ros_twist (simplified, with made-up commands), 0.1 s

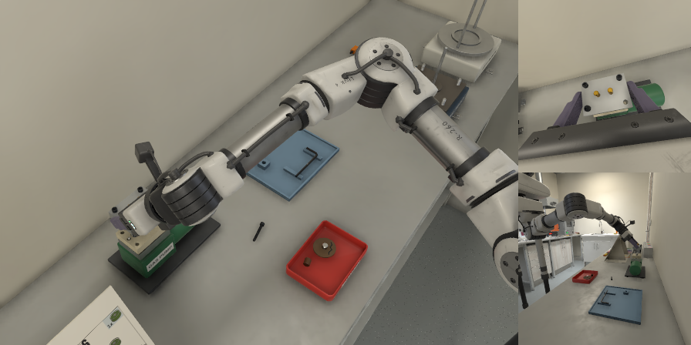R 840 216 173, 70 -7 -71, -9 -100 1, 78. Base. Camera 379 533 866, 36 -55 -75, -82 -57 3

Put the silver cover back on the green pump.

twist: {linear: {x: 0.006, y: 0.001, z: -0.011}, angular: {x: 0.00, y: 0.00, z: 0.00}}
gripper: {position: 0.068}
cmd_vel: {linear: {x: 0.000, y: 0.000}, angular: {z: 0.00}}
